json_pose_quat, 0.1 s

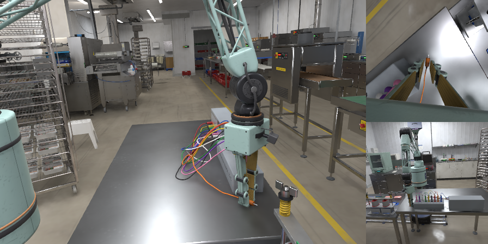R 62 -769 24, 0 0 -100, -70 71 0, 22. Base. Camera -634 -576 473, 96 -2 -27, -3 -100 -6
{"arm": {"position": [0.062, -0.769, 0.024], "rotation": [0.000, -0.379, 0.925, -0.001], "gripper": 0.022}, "base": [0.000, 0.000, 0.000]}

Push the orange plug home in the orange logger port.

{"arm": {"gripper": 0.002}, "base": [0.000, 0.000, -0.001]}
